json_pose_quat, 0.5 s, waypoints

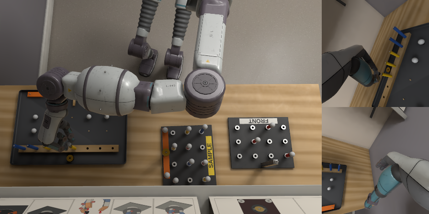R 735 -473 316, 0 0 -100, 98 -20 0, 119, tips 21 -14 152, 30 130 154, 6 130 155. L 799 -119 115, 19 38 -90, -96 27 -9, 3, tips 21 -41 153, 24 -74 155, 9 -55 79. Camera 854 236 1154, -26 -7 -96, -29 96 0
{"right": {"position": [0.735, -0.473, 0.316], "rotation": [0.002, 0.775, 0.632, 0.000], "gripper": 0.119, "thumb": [0.021, -0.014, 0.152], "index": [0.030, 0.130, 0.154], "middle": [0.006, 0.130, 0.155]}, "left": {"position": [0.799, -0.119, 0.115], "rotation": [0.197, -0.598, 0.771, 0.094], "gripper": 0.003, "thumb": [0.021, -0.041, 0.153], "index": [0.024, -0.074, 0.155], "middle": [0.009, -0.055, 0.079]}}

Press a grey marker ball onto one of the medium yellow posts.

{"right": {"position": [0.734, -0.474, 0.316]}, "left": {"position": [0.801, -0.119, 0.110], "rotation": [0.202, -0.596, 0.770, 0.101], "gripper": 0.000, "thumb": [0.022, -0.050, 0.151], "index": [0.026, -0.065, 0.152], "middle": [0.009, -0.056, 0.079]}}
